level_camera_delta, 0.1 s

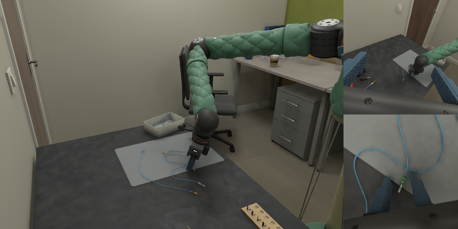R 61 619 897, -26 96 9, 33 0 94, 31. L 363 124 571, -86 29 42, 45 6 89, 110. Camera 637, -1 41 91, 100 2 0

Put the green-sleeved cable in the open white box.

R500503500500500500500 L500500500500500500500
